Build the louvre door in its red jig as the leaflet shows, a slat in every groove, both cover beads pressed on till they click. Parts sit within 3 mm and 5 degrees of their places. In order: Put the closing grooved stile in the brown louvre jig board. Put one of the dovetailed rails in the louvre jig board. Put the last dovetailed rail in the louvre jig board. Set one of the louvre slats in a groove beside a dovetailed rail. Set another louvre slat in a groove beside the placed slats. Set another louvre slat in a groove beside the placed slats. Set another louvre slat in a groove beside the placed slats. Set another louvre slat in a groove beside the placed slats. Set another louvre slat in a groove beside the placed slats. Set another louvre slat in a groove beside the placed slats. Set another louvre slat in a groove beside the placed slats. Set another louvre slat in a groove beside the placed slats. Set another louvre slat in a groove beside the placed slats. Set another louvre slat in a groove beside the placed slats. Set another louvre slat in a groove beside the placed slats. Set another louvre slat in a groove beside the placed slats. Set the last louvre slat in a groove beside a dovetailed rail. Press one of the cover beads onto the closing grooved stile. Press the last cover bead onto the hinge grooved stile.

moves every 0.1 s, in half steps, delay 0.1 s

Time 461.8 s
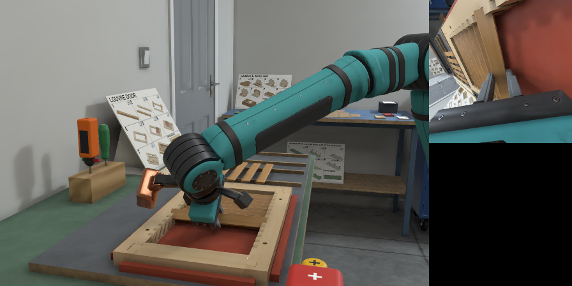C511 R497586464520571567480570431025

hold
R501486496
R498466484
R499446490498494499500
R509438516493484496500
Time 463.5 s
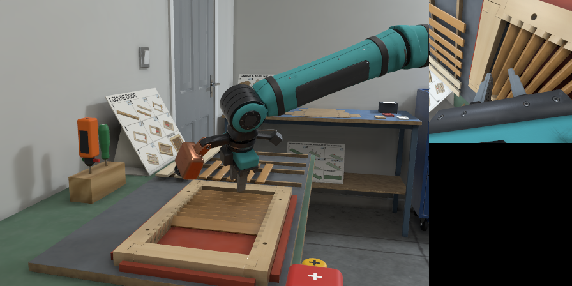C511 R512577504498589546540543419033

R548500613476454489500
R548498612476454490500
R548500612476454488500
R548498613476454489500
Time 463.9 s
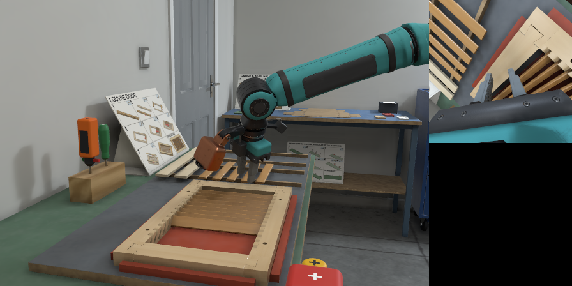C511 R518577519494594535558531425033

R549500613477454487500
R551500613476454487500
R551498612478452487500
R550498611477452487500
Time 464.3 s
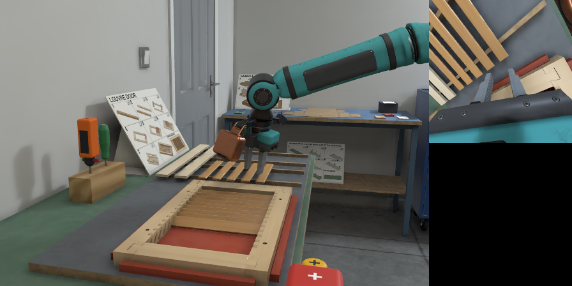C511 R525578536494598521577518439033

R551500611476454487500
R549504608478456487500
R544512596480460488500
R536524578484468490500
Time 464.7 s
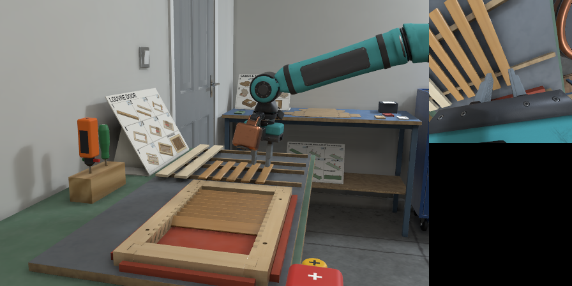C511 R533578555497600506592505460033

R525528552489478494500
R517520530494488496500
hold
hold
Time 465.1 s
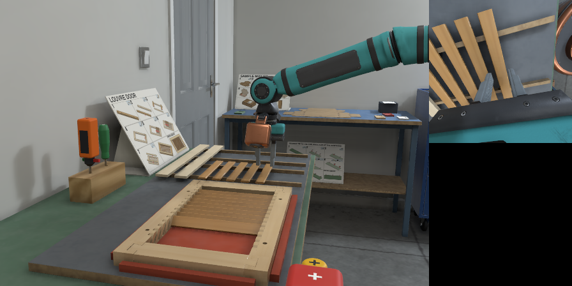C511 R537582563500600499596500471033

hold
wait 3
R501498496
R500498494
hold
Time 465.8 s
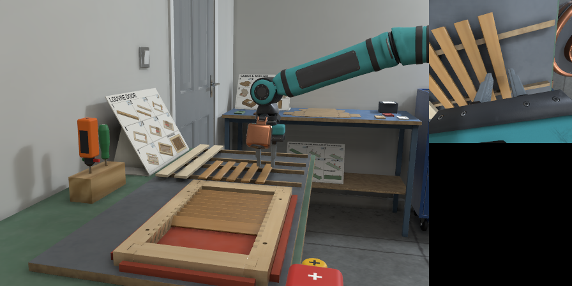C511 R537582564501600499596499472033

hold
hold
hold
R500510500
R500524500502500501500
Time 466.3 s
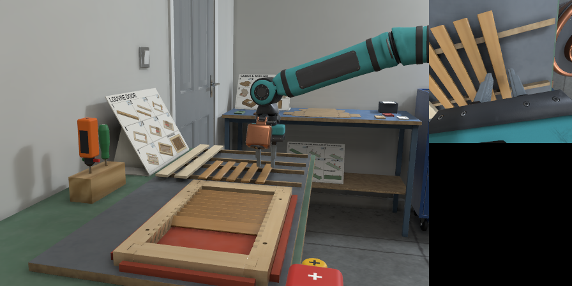C511 R537582563501600499596499472033

R500536500
R500536500
R502524499
R502514499
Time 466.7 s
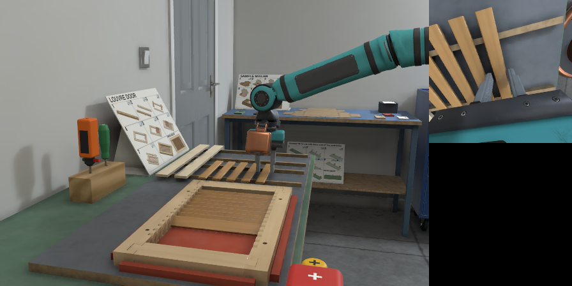C511 R537587563500600500596500472033

hold
hold
hold
hold
R501496498500500500467
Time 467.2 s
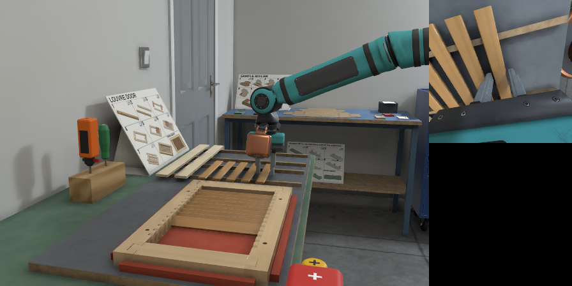C511 R537589564500600500596500472033

hold
hold
hold
R501484498
R501462496501500502500
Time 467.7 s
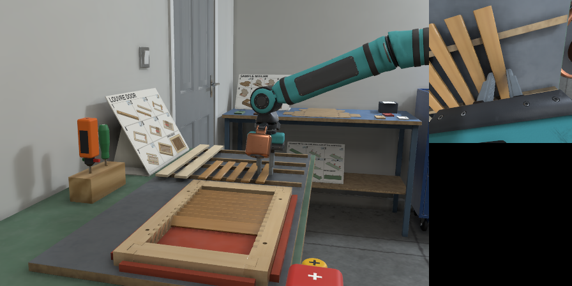C511 R537588563500600500596500472025

R492444479503508503500
R482442451510520505500
R469454424517530509500
R461472406521538512500
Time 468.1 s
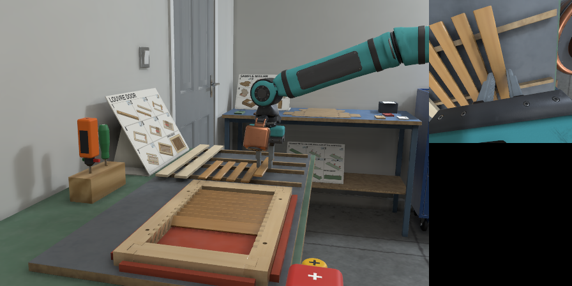C511 R534581558499600504594503465025

R456484395522542513500
R455490391523544514500
R455494391522544513500
R455494390524544514500
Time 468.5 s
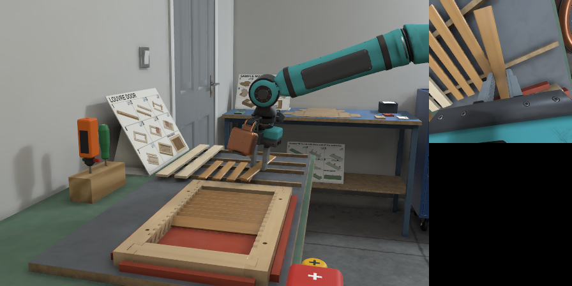C511 R528579545495599516584512448025

R455494391523544514500
R456494391523544515500
R457494390523544515500
R457494390523544514500
